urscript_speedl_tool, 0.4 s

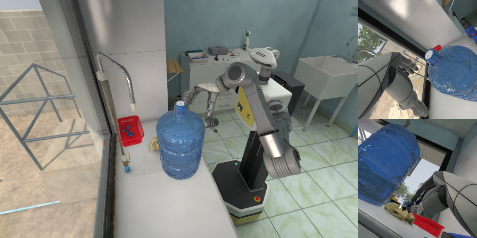R 96 977 1106, -79 38 -48, -33 -93 -19, 3, tips 17 39 135, 26 61 136, 7 55 135, -11 43 71. L 90 475 692, -28 95 -12, 71 12 -69, 95, tips 10 5 134, 25 -107 136, 7 -106 136, -11 -107 132. Camera 1044, 0 61 79, 100 0 0

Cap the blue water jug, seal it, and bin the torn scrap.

speedl(in_tool([-0.005, 0.007, 0.009, 0.00, 0.00, 0.00]), a=5) # right
rq_move(254) # right
set_thumb([0.001, 0.008, 0.001]) # right
set_index([-0.001, -0.010, 0.000]) # right
set_middle([0.000, -0.003, -0.003]) # right
set_ring([0.000, 0.000, -0.014]) # right
speedl(in_tool([0.000, -0.001, 0.000, 0.00, 0.00, 0.00]), a=5) # left
rq_move(21) # left
set_thumb([0.000, 0.000, 0.000]) # left
set_index([0.000, 0.000, 0.000]) # left
set_middle([0.000, 0.000, 0.000]) # left
set_ring([0.000, 0.000, 0.000]) # left
